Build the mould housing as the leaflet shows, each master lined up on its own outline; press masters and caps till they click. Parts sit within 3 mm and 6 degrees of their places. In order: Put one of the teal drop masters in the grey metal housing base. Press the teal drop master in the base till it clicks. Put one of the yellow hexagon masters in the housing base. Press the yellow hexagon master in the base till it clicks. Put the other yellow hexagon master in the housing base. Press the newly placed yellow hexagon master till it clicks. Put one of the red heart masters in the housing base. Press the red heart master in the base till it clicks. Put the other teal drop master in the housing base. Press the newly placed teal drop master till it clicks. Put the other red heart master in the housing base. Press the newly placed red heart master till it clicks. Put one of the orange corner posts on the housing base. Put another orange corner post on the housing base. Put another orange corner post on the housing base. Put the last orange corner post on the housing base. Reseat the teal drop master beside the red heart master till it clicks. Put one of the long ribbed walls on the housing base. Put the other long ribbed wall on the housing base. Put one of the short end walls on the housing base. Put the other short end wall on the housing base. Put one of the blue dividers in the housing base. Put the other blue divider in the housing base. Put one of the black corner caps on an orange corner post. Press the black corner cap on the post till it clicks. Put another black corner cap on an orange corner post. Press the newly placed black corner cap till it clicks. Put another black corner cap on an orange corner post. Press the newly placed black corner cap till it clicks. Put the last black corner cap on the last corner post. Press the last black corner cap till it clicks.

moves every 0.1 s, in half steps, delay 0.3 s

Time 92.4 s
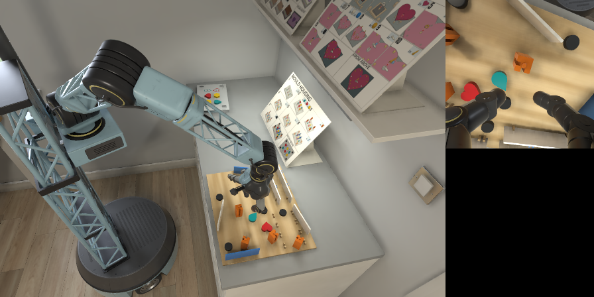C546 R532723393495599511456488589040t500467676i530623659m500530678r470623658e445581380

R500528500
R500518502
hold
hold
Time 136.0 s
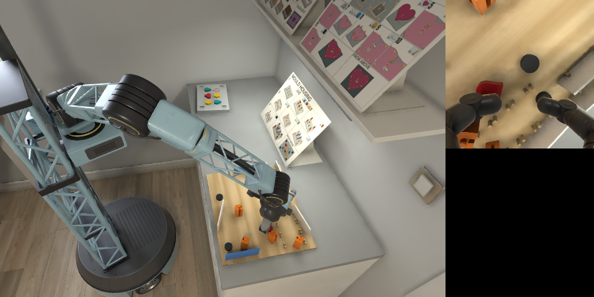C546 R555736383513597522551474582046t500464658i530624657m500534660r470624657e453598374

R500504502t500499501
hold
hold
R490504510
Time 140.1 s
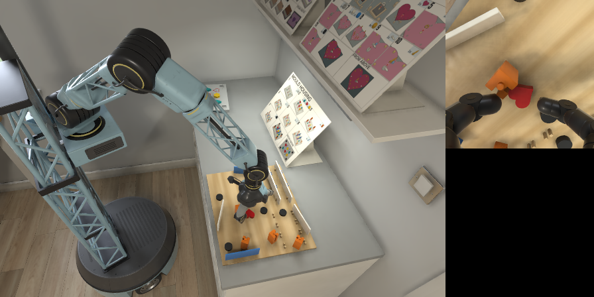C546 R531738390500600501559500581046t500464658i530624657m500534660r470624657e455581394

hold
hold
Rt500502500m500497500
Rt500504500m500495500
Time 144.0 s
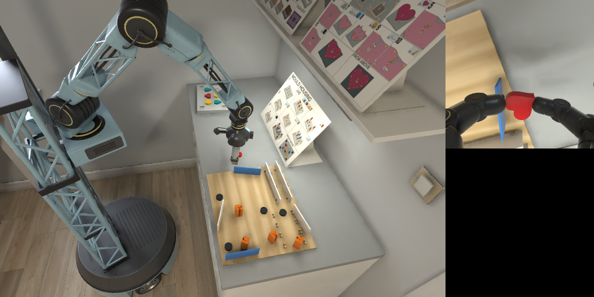C546 R519725458500600501513498599033t500470658i530610668m500526660r470610669e453565423

R477500636502472500500e516508563
R477500636502472500500e516512563
R476500634502472500500e516516565
R475500636502470500500e514518565
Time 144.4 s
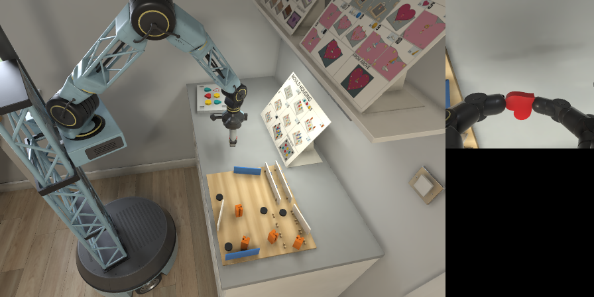C546 R514725482500600502496498600033t500470658i530610668m500526660r470610669e456565437

R475500636502470498500e516522567
R477500636502472498500e516524567
R477498636502472500500e515528569
R476500634502472500500e515532571
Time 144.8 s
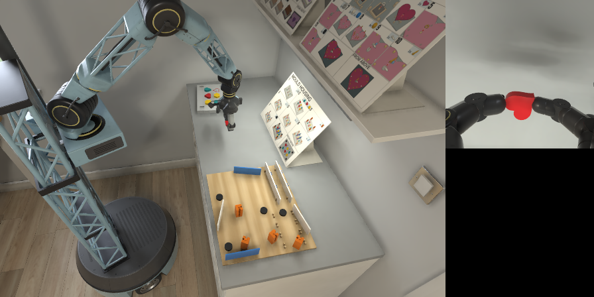C546 R508725513499600502473497596033t500470658i530610668m500526660r470610669e459568450

R475500636502472500500e512536573
R475500636502472498500e512538574
R475500636502472498500e510542574
R475502636502472500500
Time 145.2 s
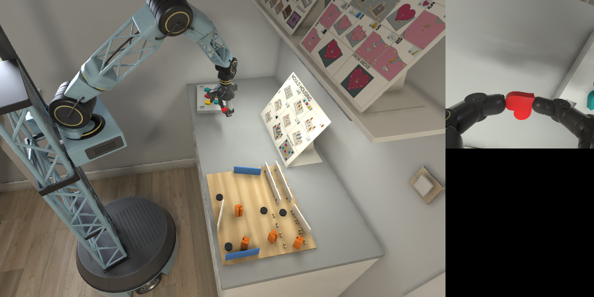C546 R503725540498600503454497589033t500470658i530610668m500526660r470610669e462574464

R476504634502472500500
R477508636502472500500
R476514634502472498500
R476520632502472498500
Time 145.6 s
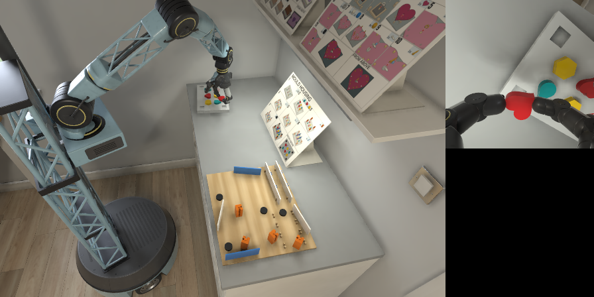C546 R498725568497600503438496578033t500470658i530610668m500526660r470610669e464583480

R477524628502474498500
R480530608502478500500
R485534585500482500500
R491536549500490498500e499550539
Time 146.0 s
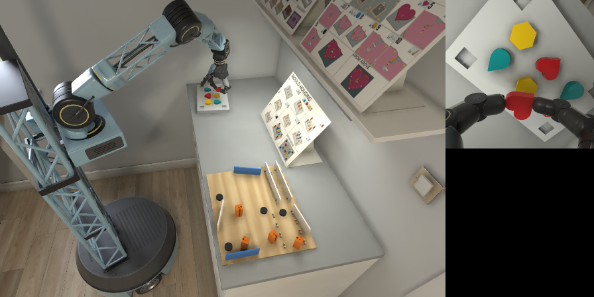C546 R494727591496600503425495566033t500470658i530610668m500526660r470610669e464595497

R497532524502496498500e502530519
R499520504e503512505
Re502502500
hold
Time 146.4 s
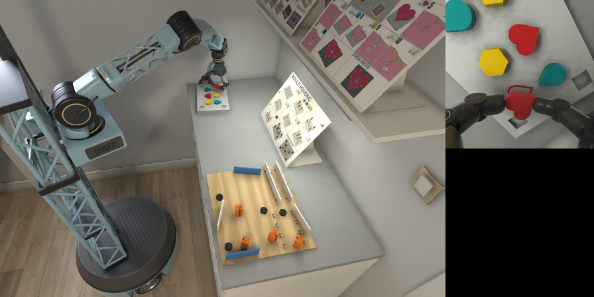C546 R490734610495600502417495556033t500470658i530610668m500526660r470610669e463609511

hold
hold
hold
R500504500502504498500i500501499m500496498r500501499
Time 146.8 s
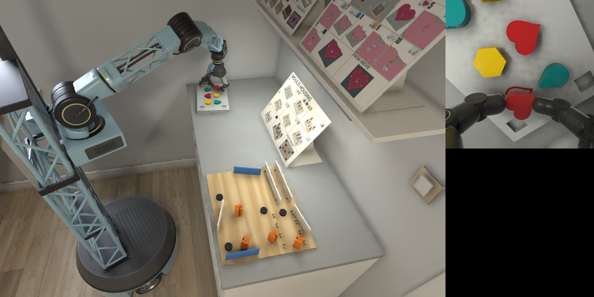C546 R490736610496600503417495555033t500470658i530610668m500526660r470610669e463611512

R500508500504506499500t500501500r500502499
R500508500i500502498m500497499r500502498
R500506500i500503498r500502498
Ri500503498m500498499r500502498
R498504500i500503498r500503498
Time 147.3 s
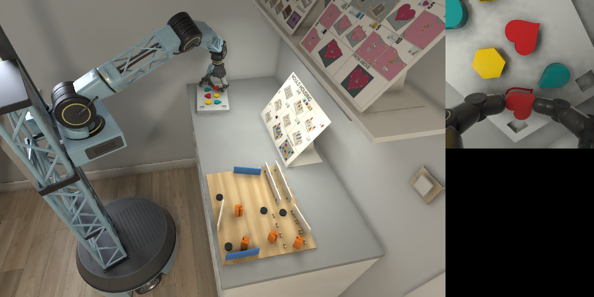C546 R490737610496600505418494557033t500469658i530610668m500526660r470611668e463610511

R500504500r500503498
R500506500i500502499
hold
Rr500501499
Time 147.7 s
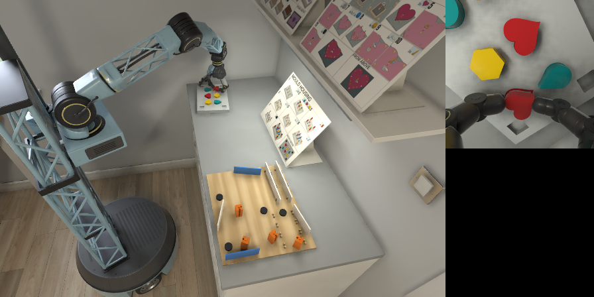C546 R490738610496600505418494558034t500469658i530613666m500526660r470613666e464611511

hold
Ri500501499
Rr500501500
Rt500501500m500499500
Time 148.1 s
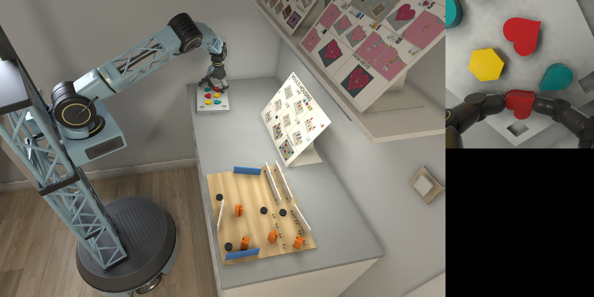C546 R490739610496600505418494558034t500469658i530615665m500526660r470615665e464611511

Rt500501500i500500501m500499500r500499500
Rt500499500m500501500
hold
Rt500498500m500501500
Rt500498500m500502500
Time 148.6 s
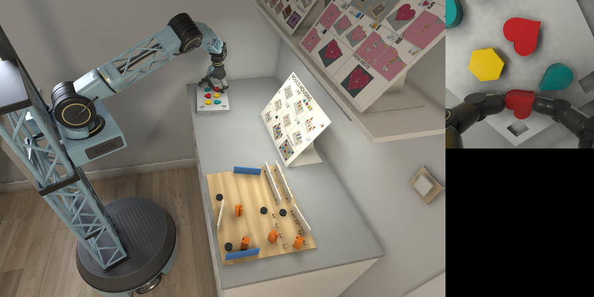C546 R490739610496600505418494558034t500469659i530617664m500527660r470615665e464611511

Rt500496500m500504500
Rt500498500i500502498r500503498
Ri500505495r500505497
Ri500507494r500505496
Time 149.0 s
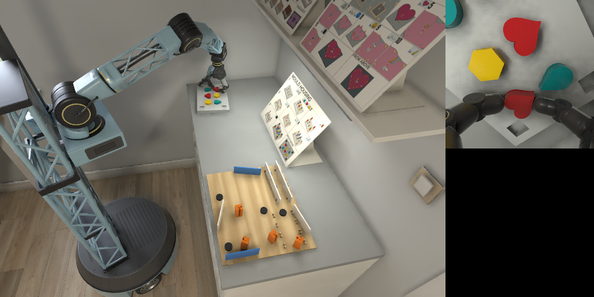C546 R490739610496600505418494558038t500467658i530616665m500529660r470615664e464611511

R500496500i500507495r500506496
R500490500r500505496
R498482502i500502498
R493474505500500502500
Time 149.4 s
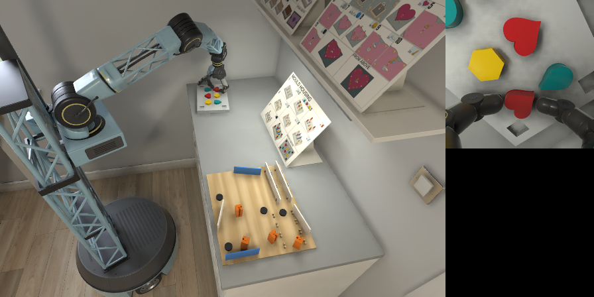C546 R490739610496600505418494558043t500465658i530621660m500532660r470620661e464611511

R485476511501500504500i500502498
R477486519503500507500i500504496
R472496522503500507500r500503497
R472502522503500507500
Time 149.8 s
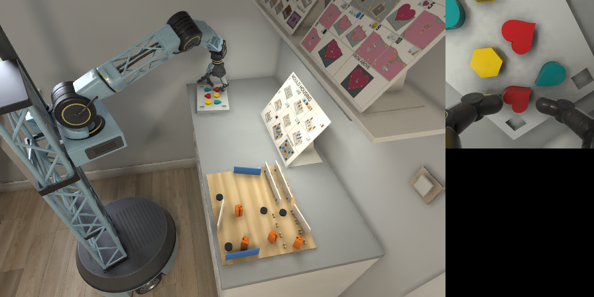C546 R489735611495600505419493558043t500465658i530622660m500532660r470620661e463609511

R480504516
R492510506502500502500i500503497r500503497
R500514500
R500520498r500503497
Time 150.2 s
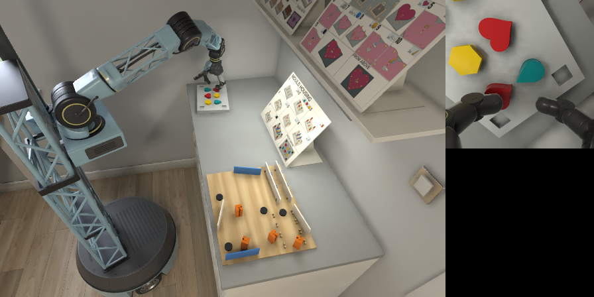C546 R484734615491599507419489557043t500465658i530622660m500532660r470619662e463610512

R500524500r500503497
R498530500500500502500t500499501
R498530502i500503497
R496526501t500497504
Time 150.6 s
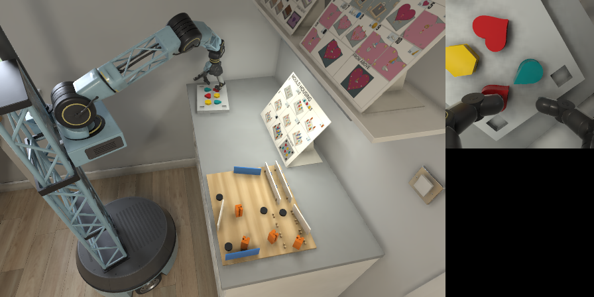C546 R484736616491599507419489558041t500467657i530621660m500532660r470617664e463611513

Rr500506495
Rt500495507i500503497
hold
R496520501t500494508r500505496
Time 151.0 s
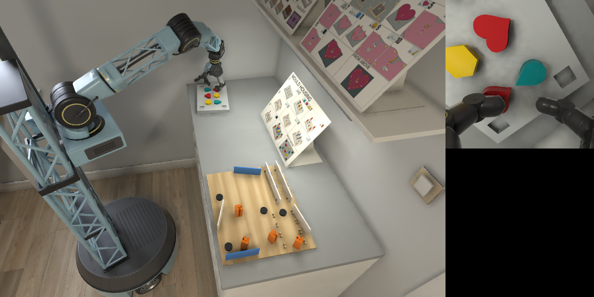C546 R484737615492599506419490558039t500469654i530620661m500532660r470615665e462612514

R496500501t500494508i500503497r500505496
R496474501t500493508r500505496
R496446499502500502500i500503497r500504496e503474478
R499422494500500500500t500498501i500503497e497458477
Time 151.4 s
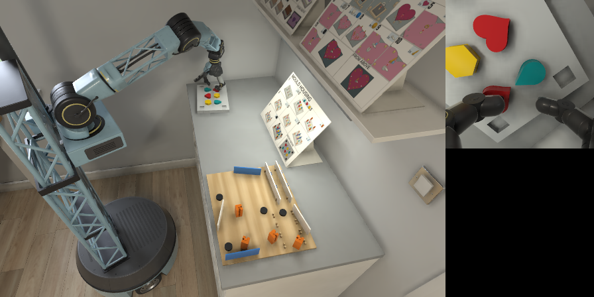C546 R484737616492600506419490558040t500468655i530619662m500532660r470620662e462612514

R501412488497500495500t500502497
R500420484494500492500t500503496
R498444481490500490500
R500466482490500490500i500506495
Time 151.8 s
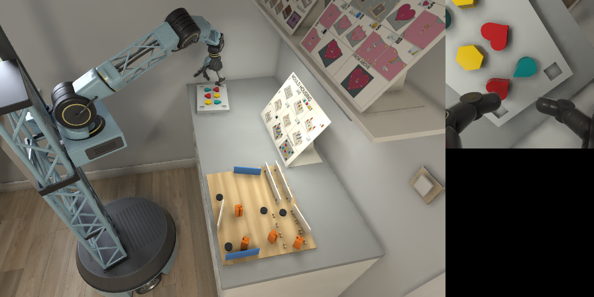C546 R483725615492599506419490558046t500463662i530616664m500532660r470624658e462606511

R501486488494500492500t500501499
R501496494
Ri500505496
Ri500505496
